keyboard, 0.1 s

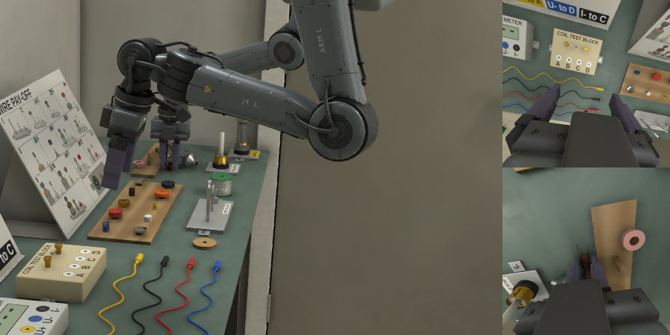R -174 627 2079, 0 100 0, -100 0 7, 20. L -210 445 1408, -20 98 1, 5 0 100, 94. Base. Camera 641, 2 29 96, 100 -6 0

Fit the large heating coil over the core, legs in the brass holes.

R> x11
